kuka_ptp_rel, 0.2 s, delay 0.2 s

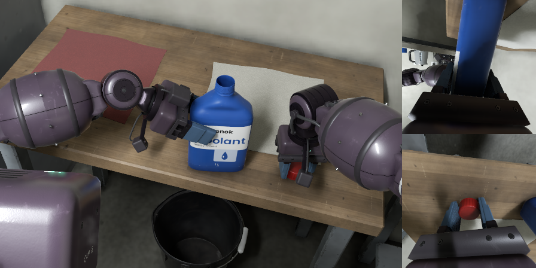R joints 88 51 -74 74 -99 75 -153, 768 -215 778, 0 -1 -100, -28 96 -1, 38. L joints 73 41 -51 86 101 -35 -44, 743 -28 876, 21 -89 -42, 97 23 -1, 57. Torso joints 142. Camera 129 -145 1519, 67 14 -73, 26 -96 5

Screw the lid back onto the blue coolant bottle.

R: PTP_REL {A1 2.49, A2 2.10, A3 1.22, A4 2.58, A5 1.75, A6 3.31, A7 0.78}
R: GRIP(30.1)
L: GRIP(50.7)
